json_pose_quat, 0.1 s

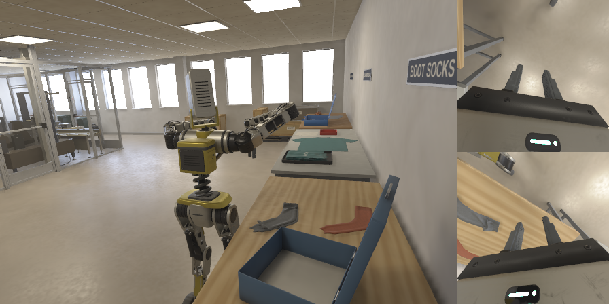R 339 -155 1067, 0 0 -100, 67 74 0, 40. L 409 142 1066, 0 0 -100, -27 96 0, 40. Base. Camera -1242 -700 1513, 89 40 -24, 39 -92 -6
{"right": {"position": [0.339, -0.155, 1.067], "rotation": [0.001, 0.358, 0.934, -0.001], "gripper": 0.040}, "left": {"position": [0.409, 0.142, 1.066], "rotation": [0.001, -0.135, 0.991, -0.001], "gripper": 0.040}, "base": [0.000, 0.000, 0.000]}

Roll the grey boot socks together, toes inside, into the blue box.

{"right": {"position": [0.337, -0.156, 1.067], "rotation": [0.000, 0.358, 0.934, -0.001]}, "left": {"position": [0.407, 0.140, 1.067]}, "base": [0.001, 0.000, -0.060]}
